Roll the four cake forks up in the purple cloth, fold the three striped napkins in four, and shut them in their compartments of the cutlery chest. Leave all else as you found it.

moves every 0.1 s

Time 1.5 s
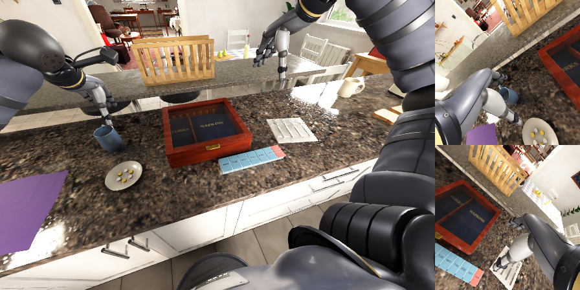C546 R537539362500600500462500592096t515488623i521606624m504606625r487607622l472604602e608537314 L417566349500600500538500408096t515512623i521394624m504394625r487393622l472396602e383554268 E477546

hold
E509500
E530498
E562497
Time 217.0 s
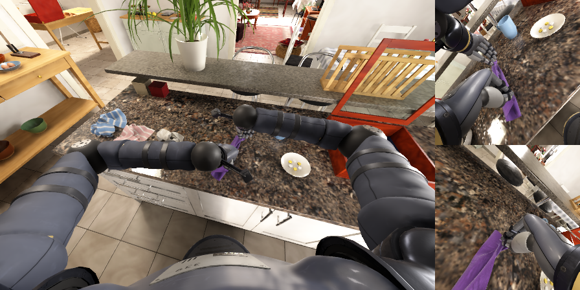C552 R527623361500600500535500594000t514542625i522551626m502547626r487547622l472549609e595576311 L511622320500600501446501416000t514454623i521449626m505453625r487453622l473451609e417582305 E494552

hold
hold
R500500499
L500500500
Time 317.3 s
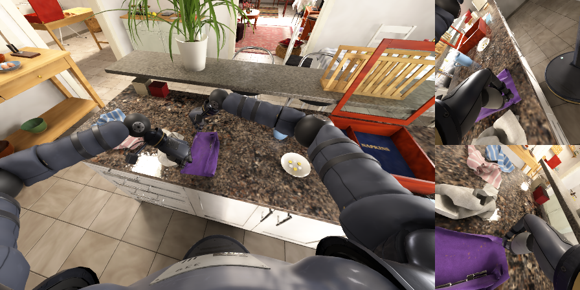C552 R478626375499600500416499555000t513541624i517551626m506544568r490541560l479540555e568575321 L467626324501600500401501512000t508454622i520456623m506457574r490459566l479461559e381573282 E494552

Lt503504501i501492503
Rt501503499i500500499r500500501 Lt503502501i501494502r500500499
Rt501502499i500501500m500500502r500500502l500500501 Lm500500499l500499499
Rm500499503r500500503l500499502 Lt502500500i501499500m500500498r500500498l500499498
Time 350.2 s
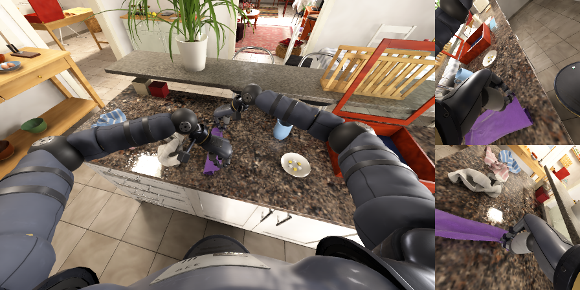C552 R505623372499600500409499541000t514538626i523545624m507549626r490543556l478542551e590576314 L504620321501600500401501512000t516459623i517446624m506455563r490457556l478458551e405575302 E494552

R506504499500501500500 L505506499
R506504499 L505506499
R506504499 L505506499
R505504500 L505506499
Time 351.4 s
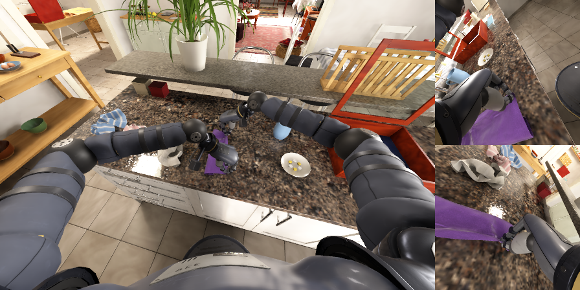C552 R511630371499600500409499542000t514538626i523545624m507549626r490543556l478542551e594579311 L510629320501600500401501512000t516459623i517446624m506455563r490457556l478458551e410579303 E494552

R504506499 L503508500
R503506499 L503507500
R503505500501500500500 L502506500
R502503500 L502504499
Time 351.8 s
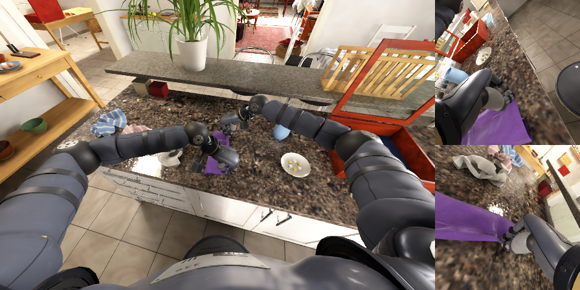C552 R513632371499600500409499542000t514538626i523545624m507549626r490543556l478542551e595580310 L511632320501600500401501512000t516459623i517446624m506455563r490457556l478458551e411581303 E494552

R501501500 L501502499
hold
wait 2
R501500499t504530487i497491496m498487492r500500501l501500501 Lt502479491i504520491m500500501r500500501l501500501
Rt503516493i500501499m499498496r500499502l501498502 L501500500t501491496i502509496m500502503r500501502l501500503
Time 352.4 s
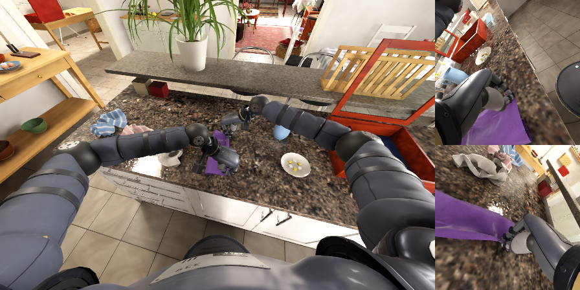C552 R513632371499600501409499542000t514538626i523545624m507549626r490543556l478542551e596580310 L511633320501600500401501512000t516459623i517446624m506455563r490457556l478458551e411581303 E494552

Rt502499498i502513502m500510499r500498506l501499505 Lt499505500i499495500m500500506r500501505l501502506
R501500500t501492499i502517502m500513500r500498509l500498505 L502500499t499510501i498490501m500501507r500502505l501502507
Rt501489500i500518501m500513500 Lt499512502i498489502
R501500499i499511499m500507500 Lm500500502r500500502l500501504
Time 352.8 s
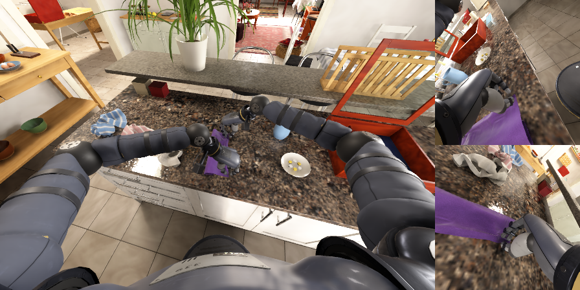C552 R514633371499600501409499542013t515533624i525560626m506562625r490540564l478540556e596580310 L512633320501600500401501512004t515467624i515439625m507456570r490459562l479461558e412581303 E494552

R501500499t500497500i499504499m500502500r500500502l500500502 L501500500t500503501i500498501m500500502r500500502l500500502
Ri500499499 Lm500500502r500500502
Ri500499500 Li500501500m500501503r500500502
Rl501500501 Lm500500502r500500502
Rl501499502 Lm500500502
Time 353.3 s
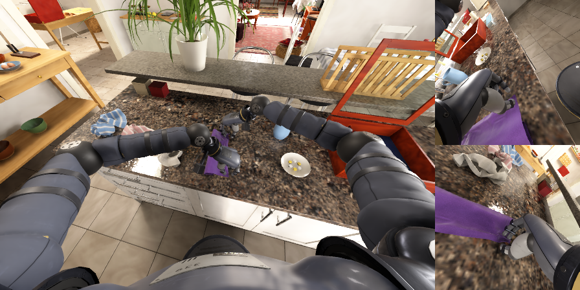C552 R514633371499600501409499542018t515530624i524564625m506564625r490540566l478540558e596580309 L512633320501600500401501512008t515470625i515436626m507457573r490459565l478461560e412581303 E494552

Rl501500501 Lr500501501
R500499500l500500501 L500498499r500501501
R500497500e501496501 L500493499
R500493500e502494501 L500486500
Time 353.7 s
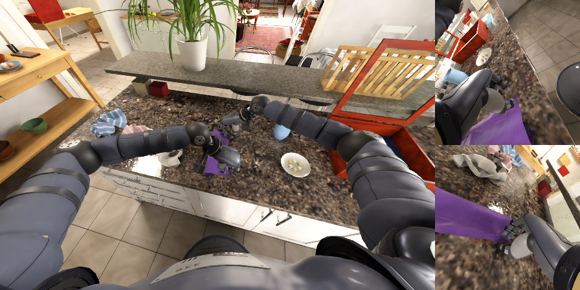C552 R514632371499600501409499542018t515530624i523564625m506564625r490540566l479539559e596579310 L512631319501600500401501512008t515470625i515436626m507457574r490460566l479461560e412580303 E494552

R500489500e502494501 L500478500
R500487499e502494501 L498473500
R500486499 L490475500500499499500
R500485500 L481479501500497498500
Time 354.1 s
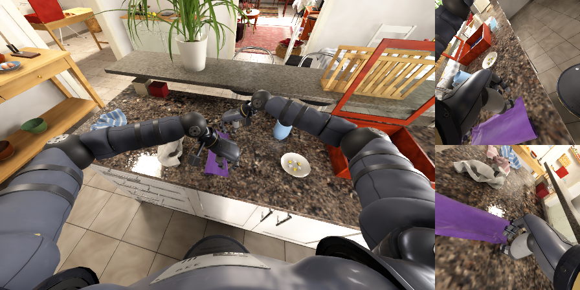C552 R514626371499600501409499542018t515530624i523564625m506564625r490540566l479539560e597577310 L509620320502600500401502511008t515470625i515436626m507457574r490460566l479461560e409576304 E494552

R500485500499500500500 L474485501500496498500
R500485500 L471488501500496498500
R500486500 L470490501500496498500
R501486500 L471491501500496498500
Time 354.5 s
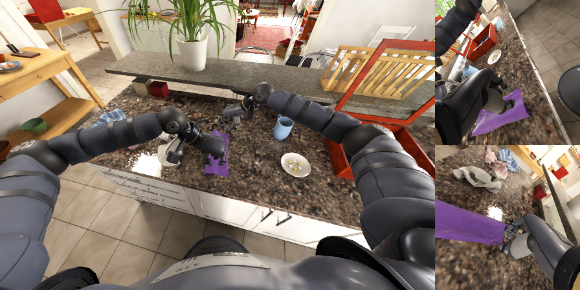C552 R514620371499600500409499542018t515530624i523564625m506564625r490540566l479539560e598574311 L497615320505600501400505505008t515470625i515436626m507457574r490460566l479461560e398573298 E494552

R501486499 L471491501500496498500
R501486499 L470491501500496497500e473493479
R501485499 L470490500500495497500
R501485499 L470490500500495498500
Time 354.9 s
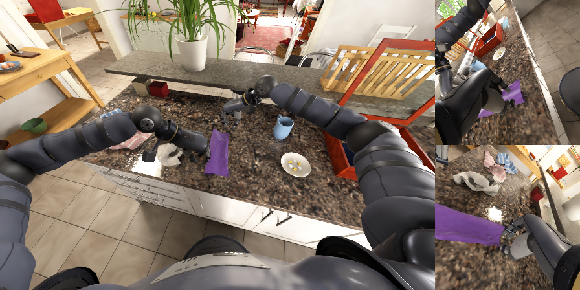C552 R515613370499600500409499542018t515530624i523564625m506564625r490540566l479539560e598572311 L484611321510600501400510498008t515470625i515436626m507457574r490460566l479461560e386571289 E494552

R501486498 L471491501500496498500
R501486499 L471491501499496498500
R501486499 L470491501499496498500
R501486499 L471490501500496498500
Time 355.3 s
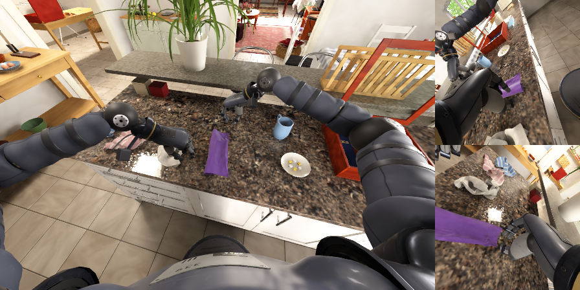C552 R515608370499600500409499541018t515530624i523564625m506564625r490540566l479539560e599569311 L471607321513599502401513491008t515470625i515436626m507457574r490460566l479461560e377569278 E494552

R501489499 L476492501500497498500
R501492500 L484495500500498498500
R501496500 L492498501
L498499501500499500500
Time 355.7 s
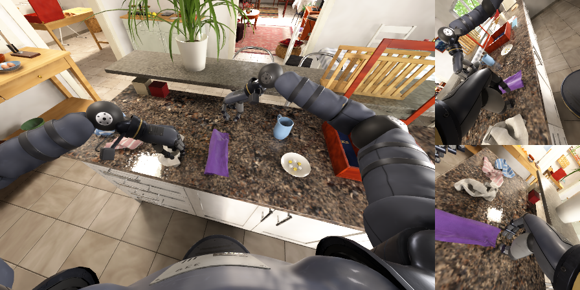C552 R516605370499600500409499542018t515530624i523564625m506564625r490540566l479539560e599568312 L465605322515599502402515489008t515470625i515436626m507457574r490460566l479461560e373568272 E494552

L500500500
hold
hold
Lt500504501i500494501m499500504
Lt500517502i501481502m499496521
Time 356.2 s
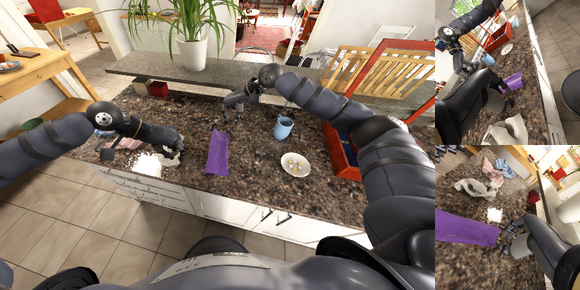C552 R516605370499600500409499542018t515530624i523564625m506564625r490540566l479539560e599568312 L465605322515599502402515488012t515472625i515434626m506457577r490460566l479461560e372568272 E494552

Lt500531501i503469501m498473543
Lt500536498i507466498m498451546
Lt500527496i508475496m499442529
Lm502463508
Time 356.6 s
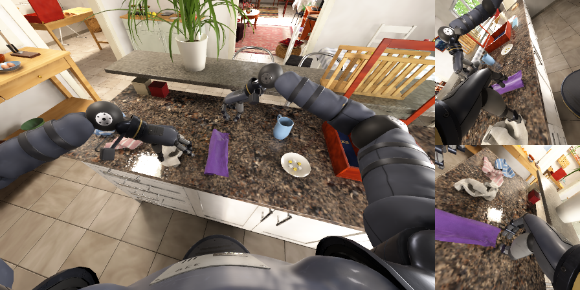C552 R515605370499600500409499542018t515530624i523564625m506564625r490540566l479539560e599568311 L465605322515599502402515488092t515509624i522397625m504405626r490460566l479461560e372568272 E494552

Lm502480500
hold
Lm501496500
hold
Li500498499
hold
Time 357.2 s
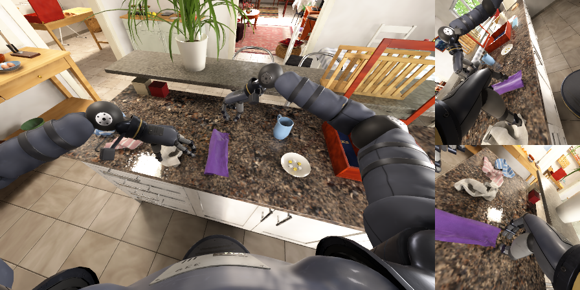C552 R515605370499600500409499542018t515530624i523564625m506564625r490540566l479539560e599568311 L465605322515599502402515488096t515512623i524397625m506394625r490460566l479461560e372568272 E494552

R499501500500499500500t500491500i500509500m500509500 L502501500500501501500t500487501i500508500m500508500
R497502501500498500500t500483500i500517500m500517500 L505502501t500483502i500510500m500512500
R494504501500497500500i500515500e495499503 L509504501500502501500t500484501m500512500
R491507501500497500500e493500504 L513506501500504502500t500487500i500510499m500512500
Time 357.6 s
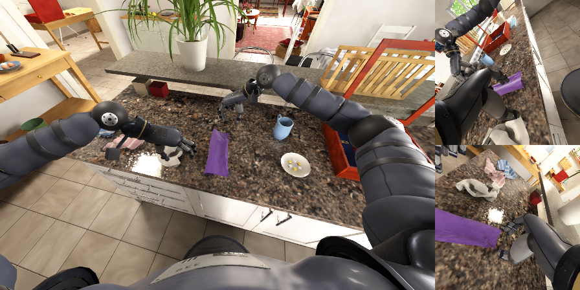C552 R514606370499600500408499539049t515515624i524579625m506579625r490540566l479539560e598568312 L468606322513599502401513491074t515495625i523408625m506406625r490460566l479461560e374568274 E494552

R489508502500496500500 L515507501500504502500t500489500i500511500m500512500
R489509502500496500500 L516507502500504502500t500494500i500512500m500512500
R489508502501496500500 L516507502499504503500t500495500i500505500m500510500
R489508501501495500500 L516507501500504503500t500497500i500505500m500505500e513500517
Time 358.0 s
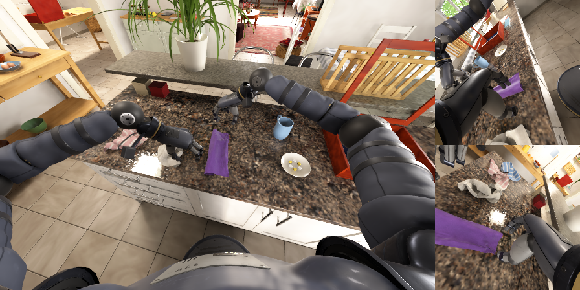C552 R509610371499600500406499533052t515513624i524580625m506581625r490540566l479539560e594570314 L475610322509600501400509497052t515487624i523419625m506420625r490460566l479461560e379570281 E494552

R489508501500495500500 L516507501500504502500t500498500i500501500m500501500e513500516
R489508501500496500500 L516506501500505502500t501489499i500507500m500504499r500500498l500500498
R489508502500496500500 L515507502500505502500t500497500i500502500m500502500r499500500l501500500
R489508502500496500500 L515507502500504502500t501487498i500507499m500508499r500500498l500500498
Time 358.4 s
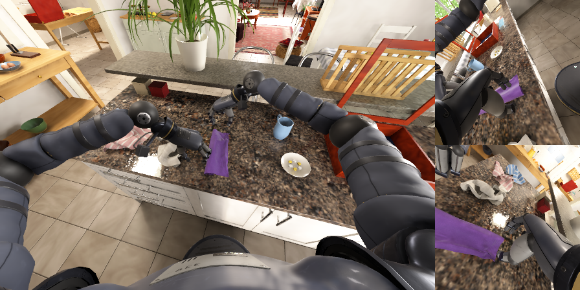C552 R504613372499600500404499526052t515513624i524580625m506581625r490540566l479539560e589571316 L481612323506600500400506504042t515480624i523424625m506423625r490460565l479461559e385571288 E494552

R489508501500496500500 L516507501500504502500t500505500i500498500m500499500r500500501l500500501
R490509501500495500500 L516507501500504503500m500498500
R491510501500496500500 L516507501500504503500
R493511501500497500500 L515508501500504502500r500500501
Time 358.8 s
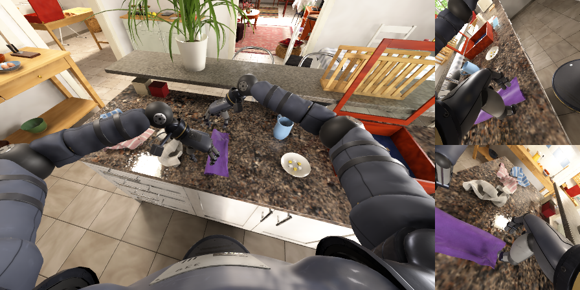C552 R500617372499600500402499520052t515513624i524580625m506581625r490540566l479539560e584574318 L488616324502600499401502510047t515484624i523422625m506422625r490460566l478461560e392572294 E494552

R495512501 L513511501500504502500
R497513500 L510513501
R498513500 L506515500500501500500
R499513500 L503516500
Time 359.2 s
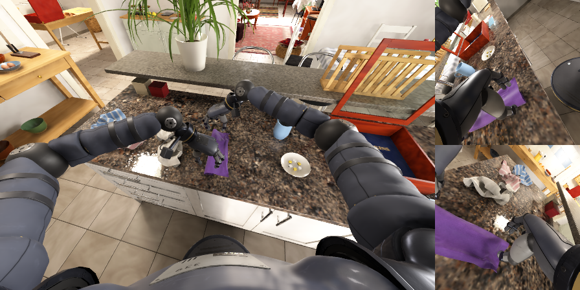C552 R498623373499600500402499519052t515513624i524580625m506581625r490540566l479539560e581576318 L492622324501600499401501513047t515485624i523422625m506422625r490460566l478461560e396575297 E494552

R500514500 L501517500
R500514500 L501517499
R500512500 L500515499e501504499
R501509500 L500511500
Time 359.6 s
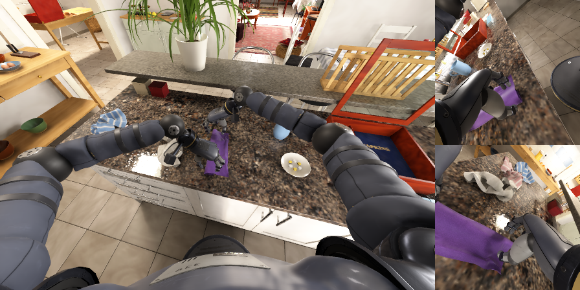C552 R498629373499600500402499519052t515513624i524580625m506581625r490540566l479539560e581579317 L492629324501600499401501513047t515485624i523422625m506422625r490460566l478461560e397578296 E494552

R501506500 L500507500
hold
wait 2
R500501500 L500501500
R499502500 L500503500
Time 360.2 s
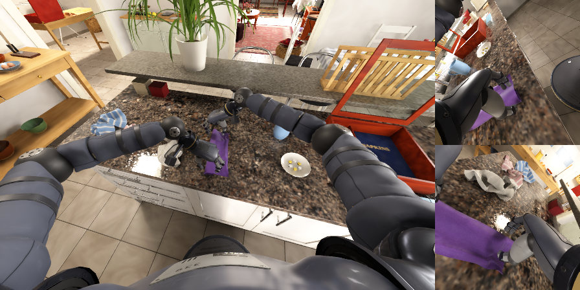C552 R499630373499600500402499519052t515513624i524580625m506581625r490540566l479539560e581580317 L492630324501600499401501513048t515485624i523422625m506422625r490460566l478461560e397579296 E494552

R499504500e500499500 L500505501
R499505500e500499500 L500505501501500500500
R499506500501500501500 L500506501
R499506499 L500506501
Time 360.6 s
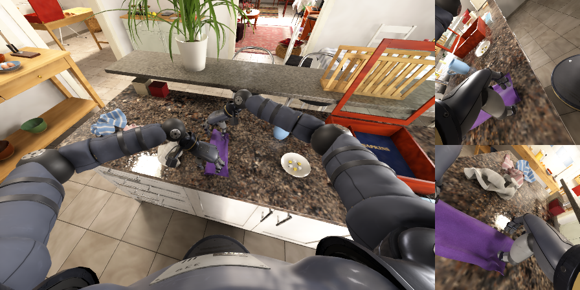C552 R498632373499600500402499519052t515513624i524580625m506581625r490540566l479539560e580580317 L492632324501600500401501513048t515485624i523422625m506422625r490460566l478461560e398580296 E494552

R500505500 L500505500
R500503500 L500503500
hold
hold
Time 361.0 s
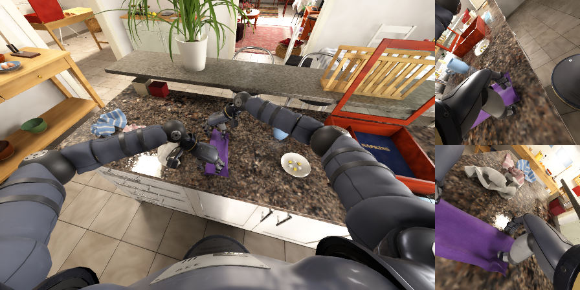C552 R498634373498600501402498519052t515513624i524580625m506581625r490540566l479539560e580581316 L492634325501600500401501513048t515485624i523422625m506422625r490460566l478461560e398580296 E494552

R500500500
hold
R500501500 L500501500
R500502500 L500502500
R500503500 L500502500
R500503500 L500502500
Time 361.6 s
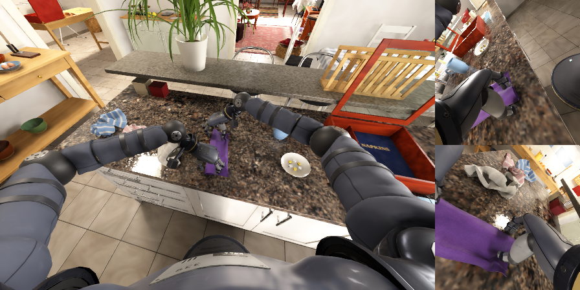C552 R498634373498600501402498519052t515513624i524580625m506581625r490540566l479539560e580581316 L492634325501600500401501513047t515485624i523422625m506422625r490460566l478461560e398581296 E494552

R500504500 L500503500
hold
R500505500 L499504500
Li501499500
Rt500501501
Lt500500501
Li500499500
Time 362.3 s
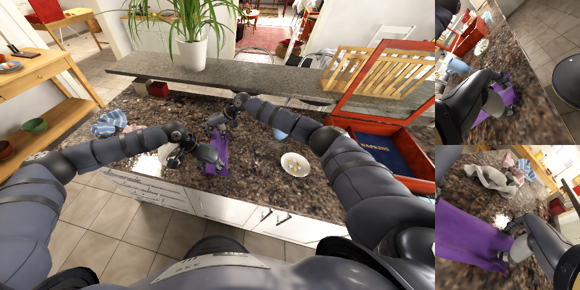C551 R498634373499600501402499519052t515513625i524580625m506581625r490540566l479539560e580581317 L492634325501600500401501513048t515485624i524422625m506422625r490460566l478461560e398581296 E494552

hold
hold
R501506500t500505500i500495500m500495500 Lt500495500i500505500m500504500
L500505500
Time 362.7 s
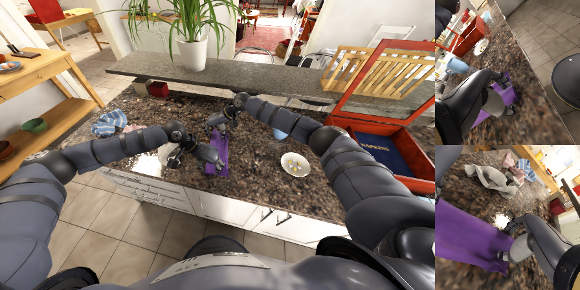C551 R498634373499600501402499519051t515513625i524579625m506580625r490540566l479539560e580581317 L492634325501600501401500513047t515484625i524422625m506422625r490460566l478461560e398581296 E494552

Rm500495500 Lm500504500
Rt500505500i500495500m500495500 L500504500500501500500t500495499i500505500m500504500
Rm500495500 Li500505500m500504500
R500505500i500496500m500495500 L500504501t501494499m500504500
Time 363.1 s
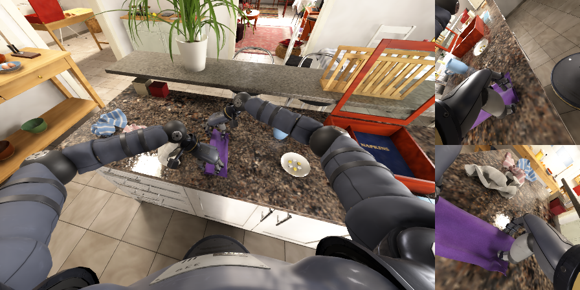C551 R498634373499600501402499519043t515514625i524573625m506573625r490540566l479539560e580581317 L493634325500600501401500514037t515480624i524428625m506428625r490460566l478461560e398581296 E494552

Rt500505500i500496500m500495500 Lt500496500i500505500m500504500
Rt500506499i500496500m500495500 Lm500504500
Ri500496500m500495500 L498505501t500497500i500504500m500504500
Rt500507500i500496500m500495500 Lt500496500i500504500m500504500
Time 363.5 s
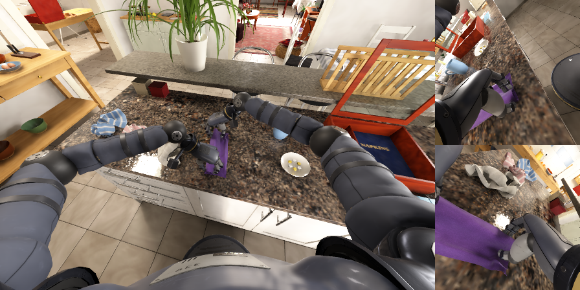C551 R498634373499600501402499519035t514517624i524568625m506567625r490540566l479539560e580581317 L493634325501600501401501514030t515477624i524432625m506432625r490460566l478461560e398581296 E494552

Ri500496500m500495500 Li500504500m500504500
R500506500t501506500i500496500m500495500 Li500504500m500504500
Rt501507500i500496500m500495500 L499504501t500495500i500504500m500505500
Rt501508500i500496500m500495500 Li500504500m500505500
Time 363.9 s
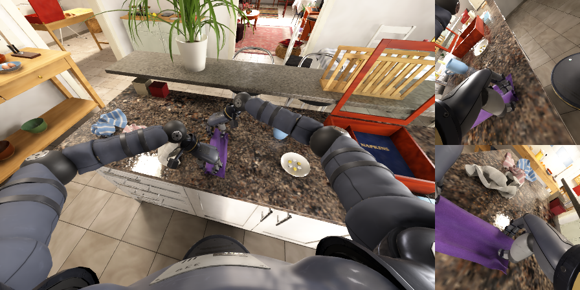C551 R498634373499600501402499519029t514518625i524564625m506561625r490540566l479539560e580581317 L492634325501600501401500514024t515476624i524437625m506437625r490460566l478461560e398581296 E494552

R499506501t501508500i500495500m500495500 Lt500495500i500504500m500505500
Rt501509499i500495500m500495500 L500505500t500494500i500504500m500505500
R499506500t500510499i500495500m500494500 Lt500493500i500504500m500505500
Rt500510499i500495500m500494500 Lt500492500i500504501m500505500
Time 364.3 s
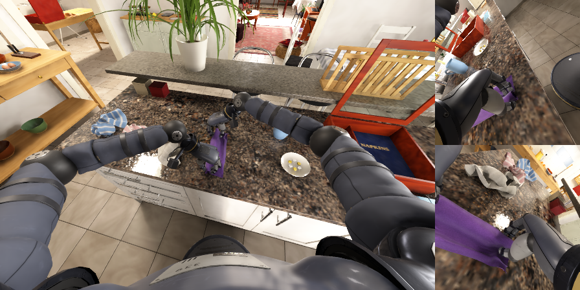C551 R498634373499600501402499519018t515523625i524558625m506555626r490540566l479539560e580581317 L492634325500600501401500514017t515475625i524442625m506443626r490460566l478461560e398581297 E494552

R500505500i500495500m500494500 L500505501t500491499i500504500m500505500
Rt501508500i500495500m500494500 Lt500490499i500505500m500506500
Rt501508500i500494500 L500504501t500489499i500506500m500506500
Rt501508499i500494499m500497499 Li500505500m500506500
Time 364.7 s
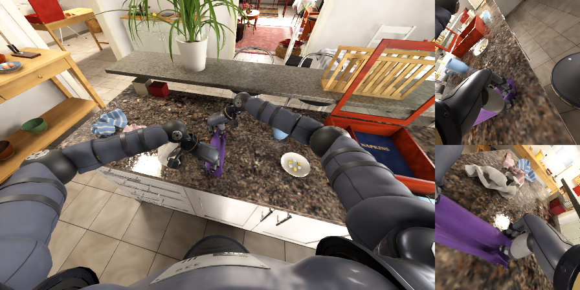C551 R498634373499600501402499519008t515528625i524553626m506548626r490540566l479539560e580581317 L492634325500600501401500514006t515469625i524447626m506449626r490460566l478461560e398581296 E494552

Rt500510499i500494498 L500505500t500491499i500506499m500505499
Rt500510499 Lt500491499
Lt500492498i499503499
R500506501t500506498i499501500m500498499 Lt501487496i498505498m499506497r500500499l501500499
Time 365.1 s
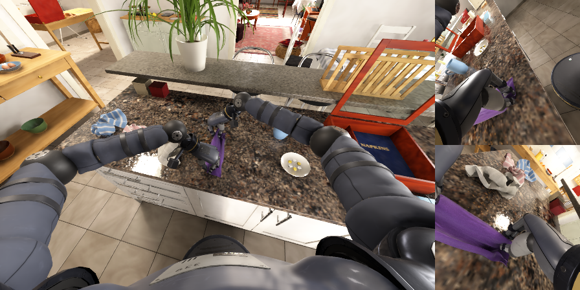C551 R498634373499600501402499519001t515532626i525549625m507548626r490540566l479539560e580582317 L493634325500600501401500514002t515467626i525451625m507450626r490460566l478461560e398581297 E494552

Rt501511497i498498500m499496498r500500499l500500499 Lt501482494i497507497m499508496r500500497l501500497
Rt501515496i498495499m499494497r500500497l501500497 Lt501482495
Rt501515496 Lr500500497
Rr500500497 Lr500500497l501500497
